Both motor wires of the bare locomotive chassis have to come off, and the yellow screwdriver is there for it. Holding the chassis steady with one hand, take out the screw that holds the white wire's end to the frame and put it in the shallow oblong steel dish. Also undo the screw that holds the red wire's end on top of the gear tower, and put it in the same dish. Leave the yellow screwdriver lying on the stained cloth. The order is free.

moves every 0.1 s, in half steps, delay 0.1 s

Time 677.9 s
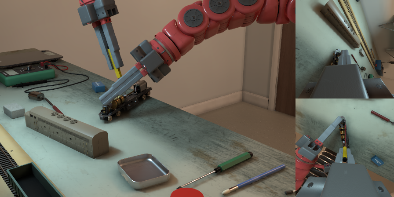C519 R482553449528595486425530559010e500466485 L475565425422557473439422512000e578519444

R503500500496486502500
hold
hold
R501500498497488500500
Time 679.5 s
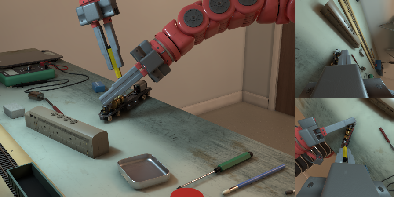C519 R482553449528595486407530520010e500468485 L475565425422557473439422512000e578519444

R501500498492468504500
R503500500491466505500
R503500500489464507500
R503500500489466507500
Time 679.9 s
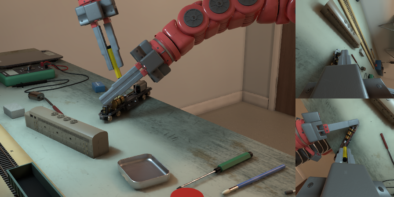C519 R482553449528595486404529503010e500468484 L475565425422557473439422512000e578519444

R502500501492476504500
hold
hold
R503500500
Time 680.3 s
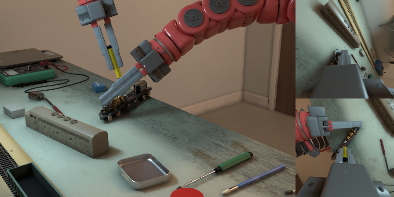C519 R482553449528595486404527490010e500468485 L475565425422557473439422512000e578519444

hold
hold
R503500500498488503500
R503500500493478505500
R503500500491470505500
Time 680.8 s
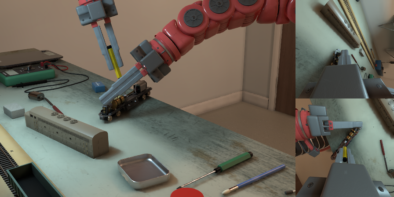C519 R482553449528595486405526484010e500468484 L475565425422557473439422512000e578519444

R503500500491466505500
R501500498491464505500
R501500498491466505500
R503500500493476505500
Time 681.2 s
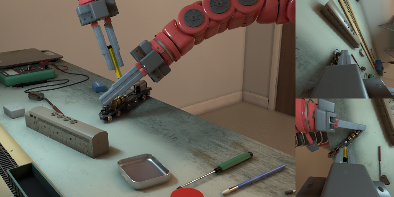C519 R482553449528595486409522465010e500469484 L475565425422557473439422512000e578519444

hold
hold
hold
hold
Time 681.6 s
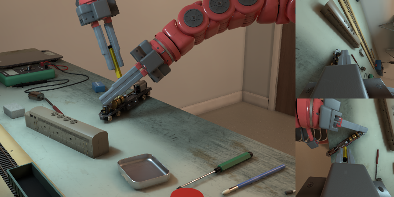C519 R482553449528595486411520460010e501468484 L475565425422557473439422512000e578519444

R501500498496488502500
R503500500493478505500
R501500498491468505500
R501500498491466505500
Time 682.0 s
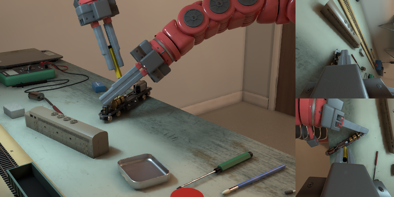C519 R482553449528595486414519453010e501469484 L475565425422557473439422512000e578519444

R501500498491464505500
R503500500489468507500
R501500498491476505500
hold
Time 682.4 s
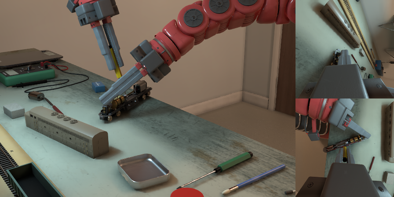C519 R482553449528595487424513437010e501469484 L475565425422557473439422512000e578519444

R501500498
R501500498
hold
hold
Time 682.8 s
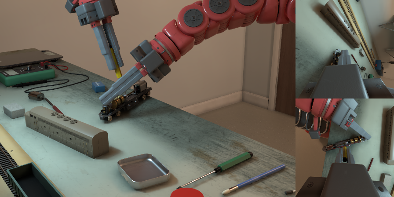C519 R482553449528595486426512433010e501469484 L475565425422557473439422512000e578519444

R501500498498490503500
R501500498493478505500
R500500497491470505500
R500500497489466507500
R500500497489466507500
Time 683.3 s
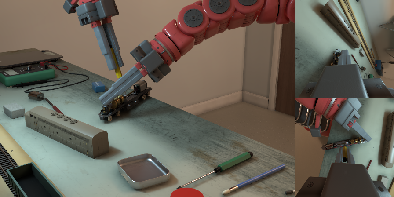C519 R482553449528595487433510427010e501469484 L475565425422557473439422512000e578519444

R501500496489466507500
R501500498491476505500
R500500497495486503500
hold
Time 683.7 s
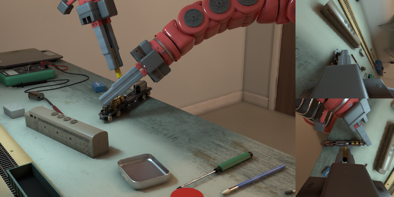C519 R482553449528595487447504415010e501469484 L475565425422557473439422512000e578519444

hold
hold
R500500497495490503500
R502500497492478507500
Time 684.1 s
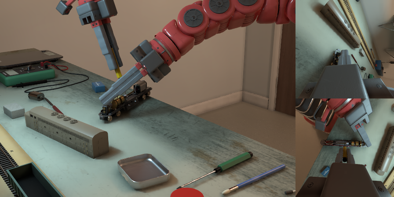C519 R482553449529595487449503414010e500469484 L475565425422557473439422512000e578519444

R500500497489470507500
R501500496489466507500
R500500497488466506500
R501500496489468507500
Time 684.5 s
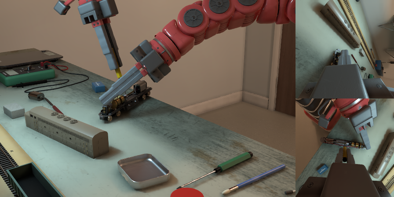C519 R482553449528595487462499408010e500469484 L475565425422557473439422512000e578519444

R500500497491476505500
hold
hold
hold
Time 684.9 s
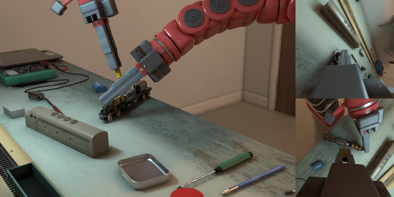C519 R482553449528595487476494403010e500469484 L475565425422557473439422512000e578519444

R501500496
hold
hold
R501496496
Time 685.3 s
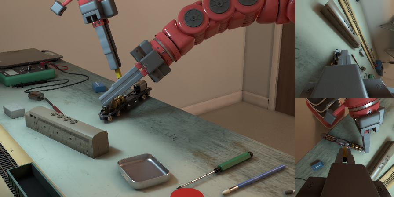C519 R482553449529595487477494403010e500469484 L475565425422557473439422512000e578519444

R500492497
R498490499
R497488500
hold
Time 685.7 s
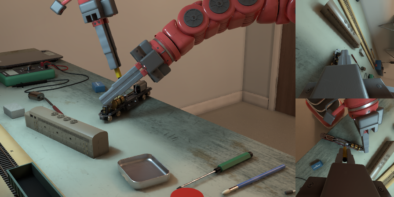C519 R482553448528595486477493403010e501469484 L475565425422557473439422512000e578519444

hold
hold
R503496500
hold
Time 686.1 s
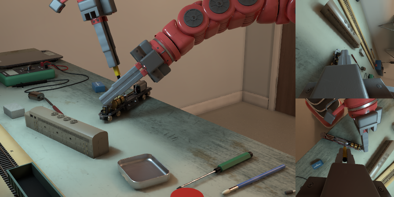C519 R481552449528595486476493403010e500469484 L475565425422557473439422512000e578519444

R503498502498500499500
R503498502
hold
hold
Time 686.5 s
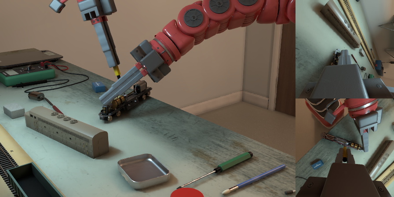C519 R481552449528595486476492403010e500469485 L475565425422557473439422512000e578519444

R501498498513538493500
R502498497525578487500
R503496500534610483500
R506496502536620483500
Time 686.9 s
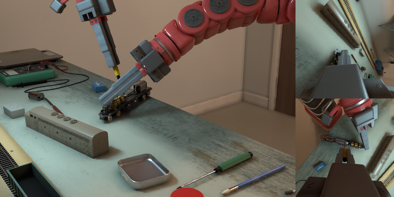C519 R481552449529595486460498408010e500469484 L475565425422557473439422512000e578519444

R505496504538624481500
R504498501538624481500
R503498500538624481500
R506498499538624481500e504516495
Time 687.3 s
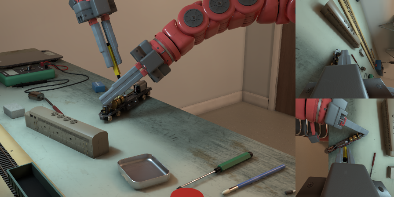C519 R481552449529595485413520456010e500469485 L475565425422557473439422512000e578519444

R503496500539626480500
R506496499538626481500
R501498498538620481500e499502494
R504498498536614483500e495490496
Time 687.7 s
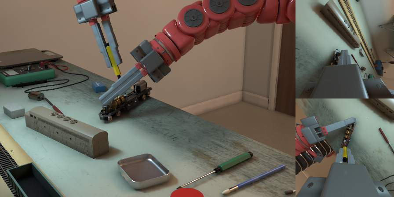C519 R481552449529595485409532527010e502472484 L475565425422557473439422512000e578519444

R503498500535614482500
R502496497536618483500
R502496497536620483500
R502496497536618483500e504504495
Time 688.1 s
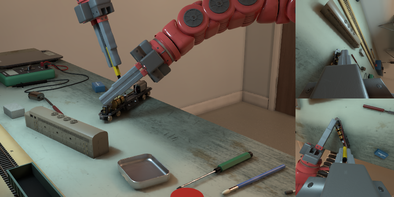C519 R481552449529595486449528582010e501471484 L475565425422557473439422512000e578519444

R504498498536618483500e496492499
R504498501536620483500
R504498501528594487500
R503496500512544494500
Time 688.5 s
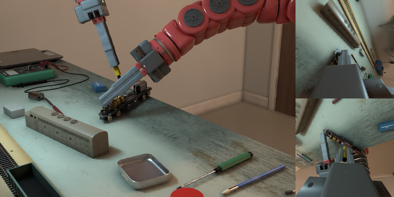C519 R481552449529595486514510598010e501471484 L475565425422557473439422512000e578519444

R503496500500506500500
R502498501496490502500
hold
hold
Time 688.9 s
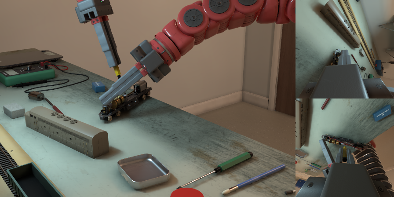C519 R481552449529595485531505595010e501471485 L475565425422557473439422512000e578519444

hold
hold
R504498498
R504500498
R507502498
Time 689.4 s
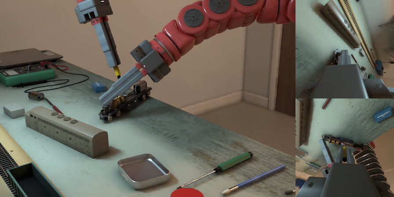C519 R481552449529595485530506595010e501471485 L475565425422557473439422512000e578519444

hold
R506500499
hold
hold
hold
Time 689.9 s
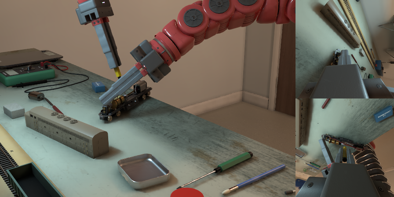C519 R482553449528595485530506595010e502471484 L475565425422557473439422512000e578519444

hold
R506498499
hold
hold
R504498501
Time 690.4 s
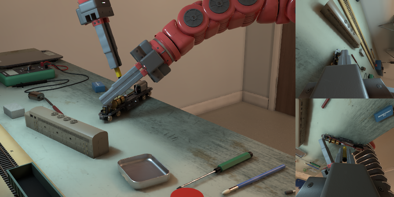C519 R482553449529595485530506595010e502471485 L475565425422557473439422512000e578519444

hold
hold
hold
R504500498
hold
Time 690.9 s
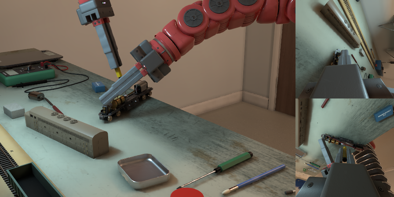C519 R482553449529595485530506595010e502471485 L475565425422557473439422512000e578519444

hold
hold
hold
hold
